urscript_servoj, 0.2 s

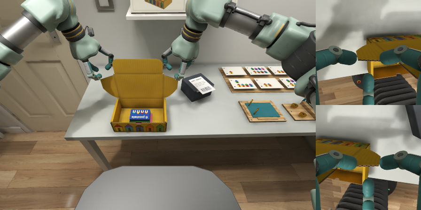R joints 98 24 -83 82 128 -105 -149, 584 -67 199, 14 21 -97, -45 -86 -25, 36, tips 0 -26 133, 23 13 133, -23 13 133. L joints 88 39 -66 85 132 -123 -152, 583 218 200, 13 -21 -97, 47 -85 25, 36, tips 0 26 133, 23 -13 132, -23 -13 132. Torso joints 276. Base. Head 0 47. Camera 108 1 530, 68 0 -74, 0 -100 0
servoj([1.7147, 0.4170, -1.4456, 1.4394, 2.2403, -1.8310, -2.6089]) # right
rq_move(190) # right
set_thumb([0.000, -0.026, 0.133]) # right
set_index([0.023, 0.013, 0.133]) # right
set_middle([-0.023, 0.013, 0.133]) # right
servoj([1.5442, 0.6789, -1.1440, 1.4778, 2.3006, -2.1469, -2.6610]) # left
rq_move(190) # left
set_thumb([0.000, 0.026, 0.133]) # left
set_index([0.023, -0.013, 0.132]) # left
set_middle([-0.023, -0.013, 0.132]) # left
set_torso([0.276])
set_base([0.000, 0.000, 0.0000])
set_head([-0.0002, 0.8212])

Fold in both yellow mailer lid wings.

servoj([1.7114, 0.4175, -1.4417, 1.4372, 2.2362, -1.8275, -2.6158]) # right
rq_move(189) # right
servoj([1.5418, 0.6782, -1.1415, 1.4773, 2.2955, -2.1448, -2.6639]) # left
rq_move(188) # left
set_thumb([0.000, 0.027, 0.133]) # left
set_index([0.023, -0.014, 0.133]) # left
set_base([0.000, 0.000, -0.0001])
set_head([-0.0015, 0.8213])
